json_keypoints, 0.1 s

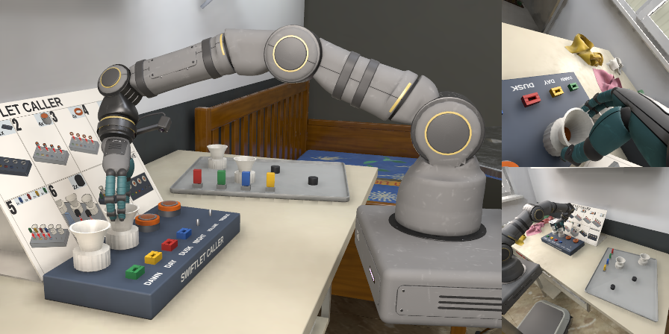R 575 4 107, 0 0 -100, -9 100 0, 55, tips 13 4 105, 20 72 105, 5 72 106. Base. Camera 314 853 395, 5 -97 -24, -100 -6 1
{"arm": {"points": [575.5, 3.2, 226.7, 578.6, -33.7, 106.6, 571.9, 40.8, 106.8], "thumb": [12.9, 4.3, 104.7], "index": [19.6, 71.5, 105.3], "middle": [5.5, 71.9, 105.5]}, "base": [0.0, 0.0, 0.000]}

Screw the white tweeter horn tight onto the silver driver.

{"arm": {"points": [575.6, 2.9, 226.8, 577.8, -26.1, 106.8, 572.3, 32.4, 106.9], "thumb": [12.9, 5.3, 104.7], "index": [19.6, 70.5, 105.3], "middle": [5.5, 70.9, 105.5]}, "base": [0.1, 0.0, 0.000]}
